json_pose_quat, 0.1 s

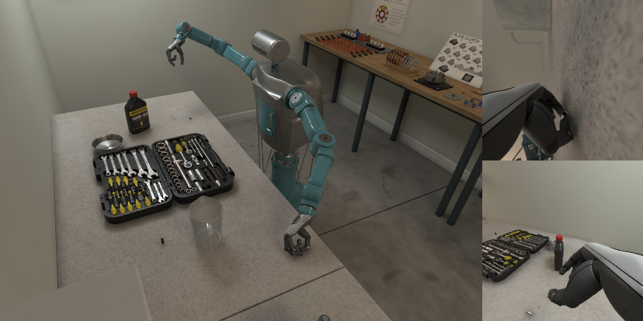R 520 -393 1141, -5 62 -78, 100 8 0, 21, tips 15 22 124, 15 72 125, 6 44 74. L 491 855 852, 7 71 -70, -100 2 -8, 1, tips 17 -34 106, 19 -57 108, 6 -44 69. Base. Camera 1024 1474 1807, -36 -74 -57, -90 43 1
{"right": {"position": [0.520, -0.393, 1.141], "rotation": [0.242, -0.639, -0.695, -0.222], "gripper": 0.021, "thumb": [0.015, 0.022, 0.124], "index": [0.015, 0.072, 0.125], "middle": [0.006, 0.044, 0.074]}, "left": {"position": [0.491, 0.855, 0.852], "rotation": [0.300, -0.656, 0.649, 0.243], "gripper": 0.001, "thumb": [0.017, -0.034, 0.106], "index": [0.019, -0.057, 0.108], "middle": [0.006, -0.044, 0.069]}, "base": [0.000, 0.000, 0.000]}

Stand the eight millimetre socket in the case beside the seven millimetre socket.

{"right": {"gripper": 0.020, "index": [0.015, 0.071, 0.125]}, "left": {"position": [0.490, 0.854, 0.853], "rotation": [0.298, -0.655, 0.650, 0.243], "gripper": 0.000, "thumb": [0.018, -0.035, 0.105], "index": [0.019, -0.053, 0.106], "middle": [0.006, -0.044, 0.068]}}
